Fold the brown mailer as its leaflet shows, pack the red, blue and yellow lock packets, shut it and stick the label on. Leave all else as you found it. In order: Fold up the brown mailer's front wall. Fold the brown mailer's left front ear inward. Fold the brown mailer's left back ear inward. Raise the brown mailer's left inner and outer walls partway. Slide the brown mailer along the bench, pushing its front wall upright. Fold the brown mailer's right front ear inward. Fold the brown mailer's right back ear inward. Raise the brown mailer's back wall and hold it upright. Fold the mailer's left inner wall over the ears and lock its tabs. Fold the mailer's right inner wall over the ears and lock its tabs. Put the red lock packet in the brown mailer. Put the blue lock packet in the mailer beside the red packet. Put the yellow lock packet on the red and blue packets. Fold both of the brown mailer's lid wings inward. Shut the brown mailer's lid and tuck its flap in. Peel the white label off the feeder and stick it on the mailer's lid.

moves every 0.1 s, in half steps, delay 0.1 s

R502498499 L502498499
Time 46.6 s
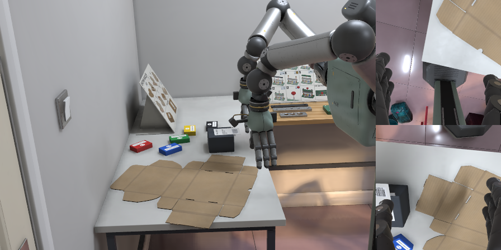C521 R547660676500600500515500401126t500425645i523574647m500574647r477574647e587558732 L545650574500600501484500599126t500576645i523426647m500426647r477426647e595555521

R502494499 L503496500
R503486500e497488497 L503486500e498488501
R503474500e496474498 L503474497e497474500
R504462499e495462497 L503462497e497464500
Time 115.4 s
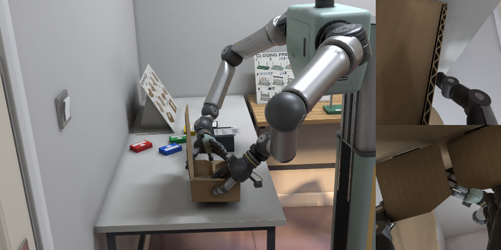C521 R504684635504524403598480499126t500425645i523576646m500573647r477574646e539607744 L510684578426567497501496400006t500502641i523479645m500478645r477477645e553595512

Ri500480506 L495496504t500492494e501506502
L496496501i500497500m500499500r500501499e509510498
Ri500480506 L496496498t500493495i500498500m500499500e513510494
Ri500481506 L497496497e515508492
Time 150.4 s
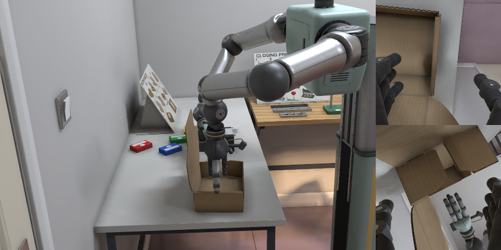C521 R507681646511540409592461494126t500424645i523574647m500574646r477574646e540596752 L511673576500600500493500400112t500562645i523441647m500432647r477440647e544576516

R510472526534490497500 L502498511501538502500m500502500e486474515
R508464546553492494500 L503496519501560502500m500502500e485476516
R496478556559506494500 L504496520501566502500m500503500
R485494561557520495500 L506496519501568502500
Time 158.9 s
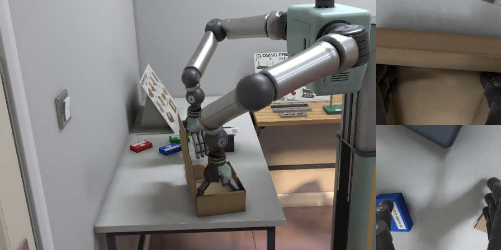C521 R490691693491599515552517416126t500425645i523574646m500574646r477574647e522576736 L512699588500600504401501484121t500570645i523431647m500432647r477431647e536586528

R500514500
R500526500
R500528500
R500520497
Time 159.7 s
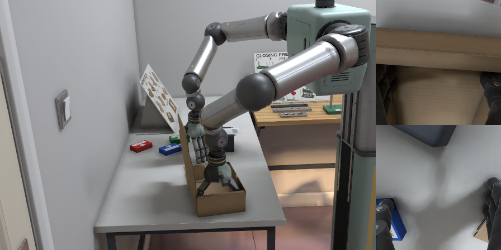C521 R490696691491599514552517416126t500425645i523574646m500574646r477574647e521580734 L512699588500600504401501484121t500570645i523431647m500431647r477431647e536586528

R502502485 L502520499
Rr500504499 Lt500508498
Rr500507498
Rr500508497
Rr500509496
R498504491r500510496 Lt500509497
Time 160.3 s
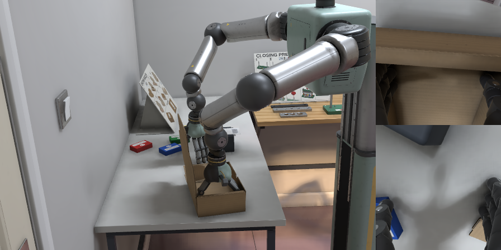C521 R491696690492599514552516416126t500425645i523574646m500574646r477569648e520580733 L512699588500600504401501484121t500570646i523431647m500431647r477431647e536586528

R499502490r500511496
R499496490498502507500r500512495 Lt500509496m500498499
R502488490495502512500r500513495
R506480492490502519500r500514494 Li500499500
R506476492486502526500r500516493
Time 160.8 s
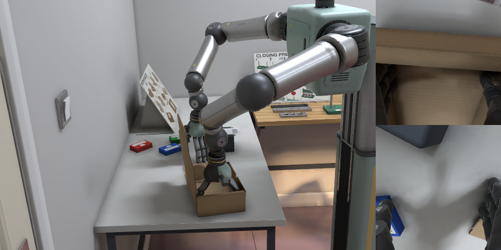C521 R491695690486598511551517416126t500425645i523574646m500574646r477568649e522580736 L512699588500600504401501483121t500570645i523431647m500431647r477432647e536586528

R509480492484504527500r500517493e539494554 Lt500509496
R511486491481508524500r500517492e541498549
R515490490480516520500r500517492e540504545
R518492490482522513500r500518492 Li500499500m500498500
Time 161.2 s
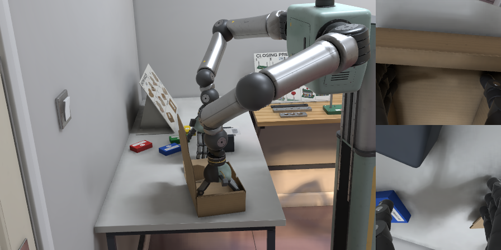C521 R493692690468595502543516411126t500425645i523574646m500574646r477570648e530579747 L512699588500600504401501483121t500571645i523431647m500431647r477432647e536586528

R519492489484526506500r500518492
R522492486486528502500r500518492
R524494485487530501500r500517491
R522494483489530499500 Li500499499
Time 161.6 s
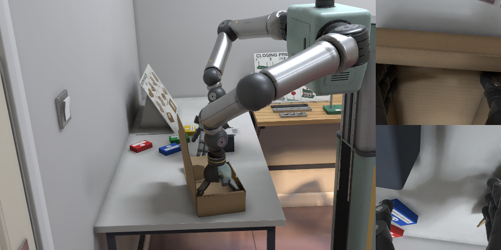C521 R497690689464593498524508403126t500425645i523574646m500574646r477574647e535580752 L512699588501600504401501483121t500571645i523431647m500431647r477432647e536586528

R521494482490530498500r500515492
R520494483490528495500
R512496487496516495500r500511495 Li500499500
R503498492500506497500r500507496 Lm500498499
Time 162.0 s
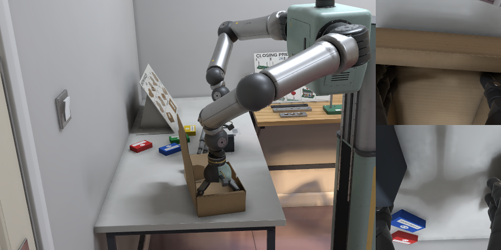C521 R501689687465594499503500400126t500425645i523574646m500574646r477582643e536582752 L512699588500600504401501483121t500571645i523431646m500431647r477431647e536586528

Rr500503498
R500498497500500500500r500499500
Rr500497502
Rr500496502
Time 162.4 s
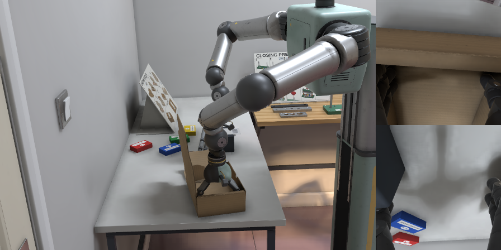C521 R501689686466594499502500400126t500424645i523574646m500574646r477583642e535582752 L512699588500600504401501483121t500570645i523431646m500431647r477431647e536586528

Rr500496502 Li500499501m500497499
Rr500496502
Rr500496502
R502496493t500503500i500497500m500497500r500493502
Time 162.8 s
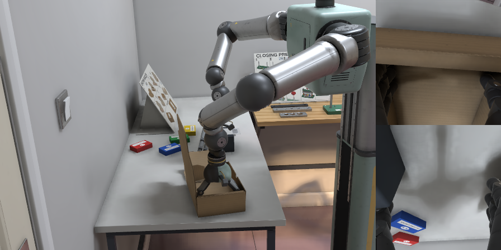C521 R501689686466594499502500400126t500424645i523574647m500574646r477578645e535582752 L512699588500600504401501483121t500570645i523431647m500431647r477431647e536586528

R501482480499500496500t500506500i500494500m500494500r500491501 Lt500509497
R501468465495496491500t500509500i500492500m500491500r500489501e479478482
R496462453490492485500t500510500i500492499m500490500r500489500e481474487
R492464446484488479500t500510500i500492499m500490500r500489500
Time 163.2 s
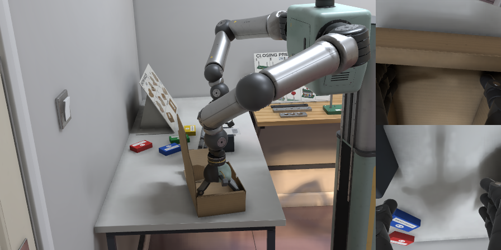C521 R501684682470595496505497400117t500432645i523564648m500566647r477566647e533580750 L512699588500600504401501483121t500570645i523431647m500431647r477431647e536586528

R490472443479484473500t500508500i500491499m500489500r500489500 Li500498500
R490480440475484469500t500507500i500491500m500489500r500490500
R493490437472484468500t500506500i500491500m500489500r500489500
R497500436468486472500t500507500i500490500m500489500r500489500
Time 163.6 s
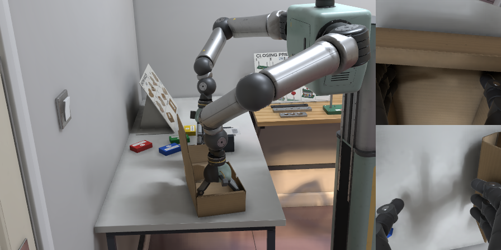C521 R500679669491597478513479403094t500441645i523552647m500552647r477553647e530577748 L512699588500600504401501483121t500570645i523431647m500431647r477431647e536586528

R501506438462490478500t500508500i500489500m500489500r500489500
R504512444459494483500t500509500i500489500m500489500r500489500
R506516455457498487500t500509500i500496500m500495500r500495500
R507518462457500490500t500510500i500495500m500495500r500495500e518534511
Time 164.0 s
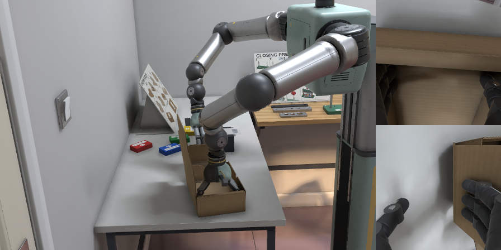C521 R500681656508587451514450415073t500449646i523539647m500539647r477539647e530582746 L512699588500600504401501483121t500570645i523431647m500431647r477431647e536586528

R507518462457500493500t500510500i500496500m500496500r500496500
R507516454462500496500t500510499m500497500r500497500 Lt500510496i500498499
R510512441476500497500t500502500i500497500m500497500r500497500
R511508434493500498500t500511498i500493499m500493499r500493499
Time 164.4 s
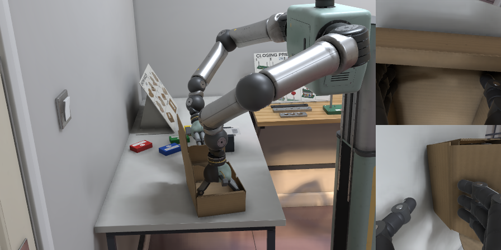C521 R502684646512568428512427433058t500460645i523535647m500535647r477535647e533590748 L512699588500600504401501483121t500570645i523431647m500431647r477431647e536586528

R511514445504502502500t500520496i500489498m500488498r500488498
R508520464510502502500t500501500i500502500m500502500r500502500
R506524476514500501500t500497501i500506501m500506501r500507501 Li500498500
R502522485514500501500i500509502m500509502r500509502
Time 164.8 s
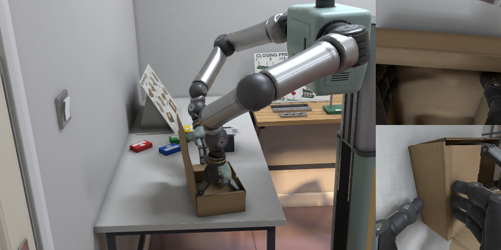C521 R503686637512569429512428432044t500469644i523531646m500530646r477530646e530594742 L512699588500600504401501483121t500571645i523431646m500431647r477431647e536586528

R502516493510500502500i500506501m500506501r500506501
Rt500498500
Ri500501500m500501500
Ri500499500m500499500r500499500
